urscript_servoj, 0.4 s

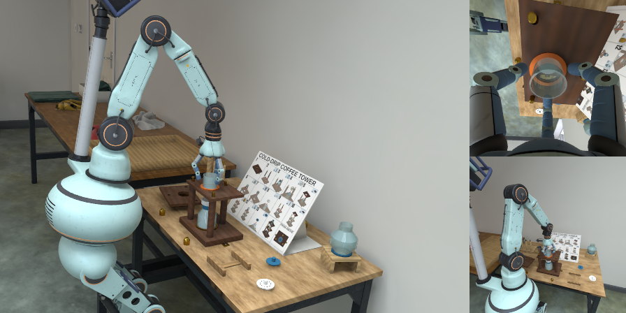R joints 23 5 133 6 33 -5, 290 -128 228, 1 0 -100, 92 -40 1, 71, tips 0 -43 146, 37 22 146, -38 22 146. Torso joints 248. Base. Camera -547 -1575 839, 52 80 -30, 85 -52 9
servoj([0.3990, 0.0839, 2.3250, 0.1111, 0.5819, -0.0800])
rq_move(128)
set_thumb([0.000, -0.043, 0.146])
set_index([0.037, 0.022, 0.146])
set_middle([-0.038, 0.022, 0.146])
set_torso([0.248])
set_base([0.000, 0.000, 0.0000])

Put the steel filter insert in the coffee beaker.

servoj([0.3692, 0.0165, 2.2926, 0.0895, 0.6793, -0.0273])
rq_move(115)
set_thumb([0.000, -0.047, 0.146])
set_index([0.040, 0.024, 0.146])
set_middle([-0.040, 0.023, 0.146])
